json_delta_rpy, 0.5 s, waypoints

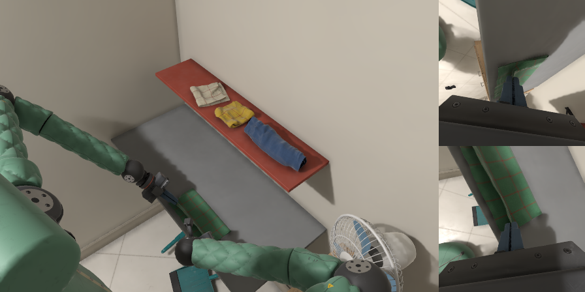R 509 187 33, 49 34 -80, 87 -21 45, 2. L 504 411 33, 48 -54 -69, 85 9 53, 2. Base. Camera 208 -330 1164, 39 57 -72, 82 -57 0

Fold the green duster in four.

{"right": {"position": {"x": -5.0, "y": -0.3, "z": -6.7}, "rotation": {"roll": 0.1, "pitch": -2.2, "yaw": 0.0}, "grip": 0.00}, "left": {"position": {"x": -6.0, "y": 0.5, "z": -6.3}, "rotation": {"roll": 0.3, "pitch": -2.0, "yaw": -0.1}, "grip": 0.03}}
